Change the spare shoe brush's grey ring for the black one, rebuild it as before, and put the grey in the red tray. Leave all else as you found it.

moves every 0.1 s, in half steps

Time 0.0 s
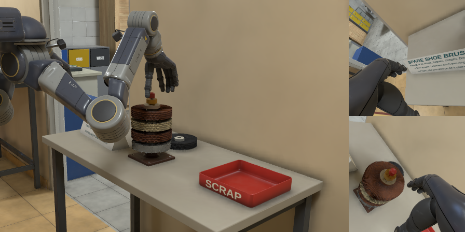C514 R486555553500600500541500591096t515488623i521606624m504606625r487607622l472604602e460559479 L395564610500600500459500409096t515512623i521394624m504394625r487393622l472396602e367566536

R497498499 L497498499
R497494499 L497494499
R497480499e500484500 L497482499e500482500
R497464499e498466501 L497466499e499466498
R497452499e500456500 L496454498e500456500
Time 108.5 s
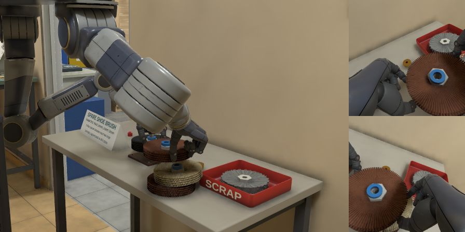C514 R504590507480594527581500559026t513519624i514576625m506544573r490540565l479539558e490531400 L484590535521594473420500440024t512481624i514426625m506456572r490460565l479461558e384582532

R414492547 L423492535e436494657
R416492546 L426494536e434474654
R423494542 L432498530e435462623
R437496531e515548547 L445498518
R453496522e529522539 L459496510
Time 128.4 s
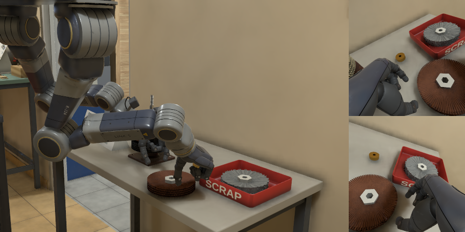C514 R511604497482594529585500553028t515517624i515577625m506543575r490540566l479539559e427574486 L487604535518594471415500447028t515483624i515423625m506456574r490459566l479461559e394568585

R497522502t500501500i500499500 L501522495t500499500
R493544504t500502500m500500499 L501544490t500498500i500501500m500500499
R492546509t500503500i500497500 L504546486t500497500i500503500m499500500
R489536513t500501500i500499500 L509536483t500499500i500501500m500500499
R487520517t500501500i500499500m500500499r500500499l500500499 L511520480t500499500i500501500r500500499l500500499
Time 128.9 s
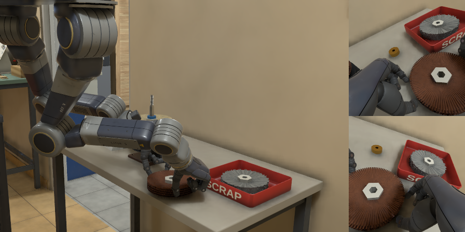C514 R509614500482594529585500553025t515519624i515575625m506543574r490540566l479539559e424572488 L489614532518594471415500447025t515480624i515425625m506456574r490459566l479461559e394571581

R488502519i500499500m500500501r500501500l500499500 L510504478i500501500m501500500r500501500l500500501
R491480512m499500500l500500499e493492511 L506480487r500500499l500500499e518496499
R493458511i501498500m500500499r500500499e499496505 L500458496m500500499e515490510
R490436519t502501500r500500499e501502497 L496434505e512486516
R488420528e504506491 L493418511497500499500e512484521
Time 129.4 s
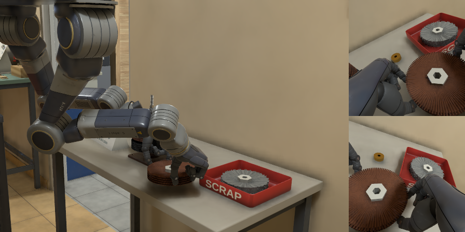C514 R508604503483594528585500552025t513519624i514575625m506543573r490540565l479539558e422570489 L490604533518594472416500446025t513480624i514425625m506456573r490460565l479461558e397570582

R487410533501496502500e513512483 L491406517e516480523
R488404535e528522472 L490402519500500500500e519476526
R489400537503496501500e549538444 L489400520500500500500e524472525
R488404535e576552412 L490406519e527472526
R487428526504496502500e582544414 L493428511499500498500e523476519
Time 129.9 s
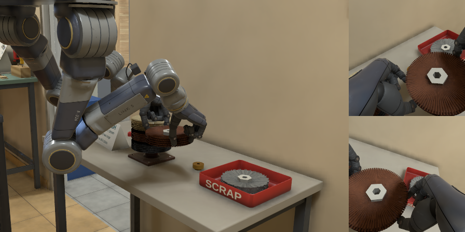C514 R506579511483595528585499553025t512519624i514575625m506543572r490540565l479539558e433578477 L487579540519594472417500445025t513480624i514425625m506456573r490460565l479461558e402563589

R489452518e579528417 L493450504
R490464515e586518397 L495462503
R489468513501496502500e609506368 L497464502
R489468513e617488379 L497464502
R488462516 L495460503
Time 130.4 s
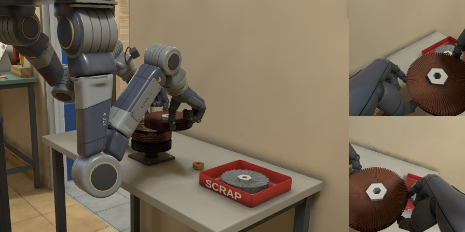C514 R505570513482594528584500554025t513519624i514575625m506543572r490540565l479539558e459582448 L486570542519594472417500444025t513480624i514425625m506456573r490460565l479461558e406559592

R489442525 L493442511500500500500
R487424533503496501500 L490426519
R482422545503494501500e666422508 L486424531500500500500
R477430560501494502500e651412530 L480432546497498499500
R473450578500492500500e621414550 L473450562497496499500
